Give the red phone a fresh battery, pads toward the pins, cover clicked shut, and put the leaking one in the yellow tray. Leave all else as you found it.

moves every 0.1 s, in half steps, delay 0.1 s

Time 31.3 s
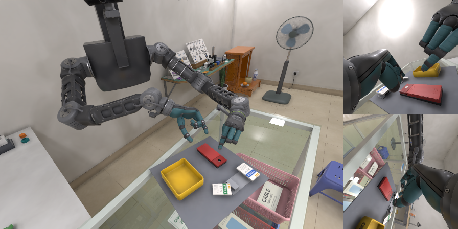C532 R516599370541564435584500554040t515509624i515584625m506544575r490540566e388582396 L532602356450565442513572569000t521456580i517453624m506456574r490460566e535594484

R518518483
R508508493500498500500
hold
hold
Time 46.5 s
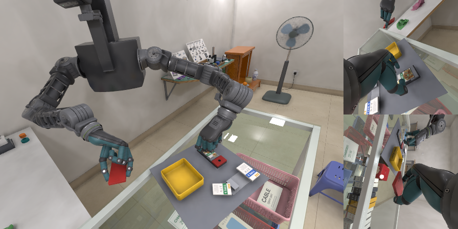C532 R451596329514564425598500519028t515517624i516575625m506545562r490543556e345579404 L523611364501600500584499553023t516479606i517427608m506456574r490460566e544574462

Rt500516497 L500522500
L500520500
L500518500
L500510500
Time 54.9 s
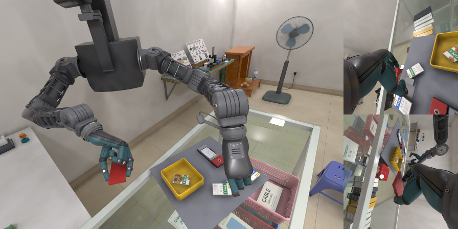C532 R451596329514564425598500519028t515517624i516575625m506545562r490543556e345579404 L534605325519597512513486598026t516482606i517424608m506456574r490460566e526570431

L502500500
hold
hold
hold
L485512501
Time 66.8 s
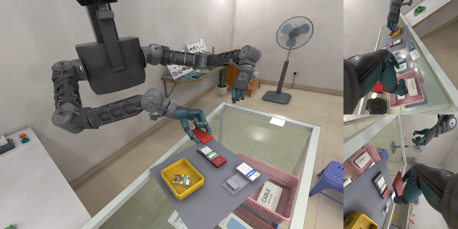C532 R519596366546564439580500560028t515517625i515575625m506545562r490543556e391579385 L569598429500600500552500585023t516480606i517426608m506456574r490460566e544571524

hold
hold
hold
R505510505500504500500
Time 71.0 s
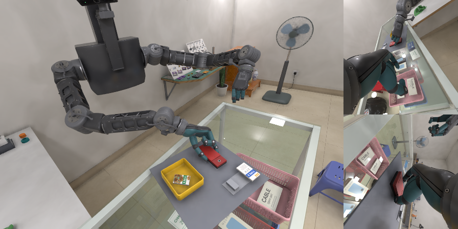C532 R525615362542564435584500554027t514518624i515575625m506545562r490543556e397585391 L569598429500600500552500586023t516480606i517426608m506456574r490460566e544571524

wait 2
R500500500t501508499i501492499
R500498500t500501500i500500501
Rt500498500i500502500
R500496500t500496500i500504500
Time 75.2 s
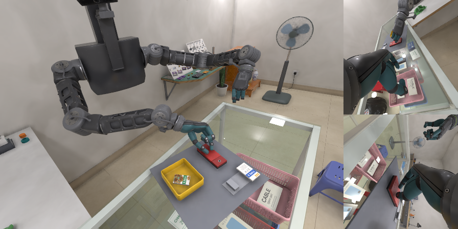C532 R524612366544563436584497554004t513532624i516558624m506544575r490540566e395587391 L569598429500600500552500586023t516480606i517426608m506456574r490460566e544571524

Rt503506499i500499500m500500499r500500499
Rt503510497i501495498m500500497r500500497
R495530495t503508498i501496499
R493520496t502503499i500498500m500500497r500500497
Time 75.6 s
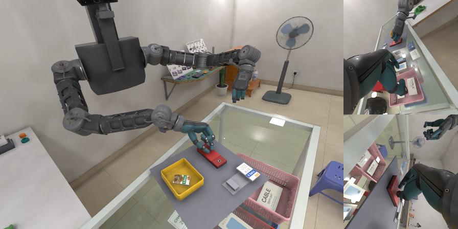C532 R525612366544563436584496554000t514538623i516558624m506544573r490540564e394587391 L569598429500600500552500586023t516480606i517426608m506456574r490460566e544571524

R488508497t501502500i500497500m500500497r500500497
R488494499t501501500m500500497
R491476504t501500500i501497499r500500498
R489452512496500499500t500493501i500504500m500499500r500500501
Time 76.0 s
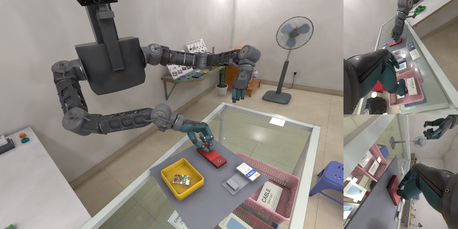C532 R523612366543564436584498554000t515540622i516558625m507544570r490540561e394586390 L569598429500600500552500586023t516480606i517426608m506456574r490460566e544571524

R488436520491500496500t500481502i499518502m500500502r500500503
R485438523489500496500t499474502i498524502m500501503r500500506
R485448521489502496500t500479501i499519501m500500502
R491466514m500500502
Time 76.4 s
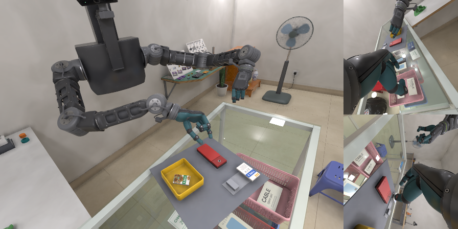C532 R520600369544559432584499554025t515519625i515575626m507544571r490540565e392585388 L569598429500600500552500586023t516480606i517426608m506456574r490460566e544571524

R497484505496500499500m500499503
R500496500
hold
hold
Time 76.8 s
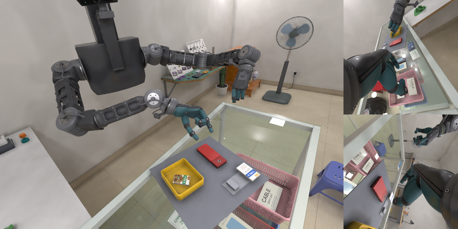C532 R520596370544557431584500554035t515512624i515581626m507543574r490540566e391584387 L569598429500600500552500586023t516480606i517426608m506456574r490460566e544571524

hold
hold
hold
hold
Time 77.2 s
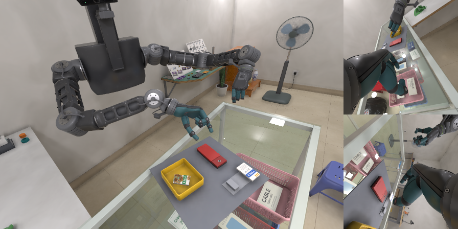C532 R520597370544557431584500554036t515512624i515581626m507543574r490540566e391584387 L569598429500600500552500586023t516480606i517426608m506456574r490460566e544571524

hold
hold
hold
hold
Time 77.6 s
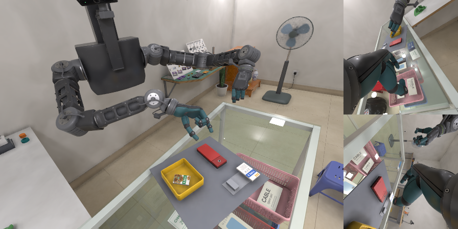C532 R520597370544557431584500554036t515512624i515581626m507543574r490540566e391584387 L569598429500600500552500586023t516480606i517426608m506456574r490460566e544571524

done
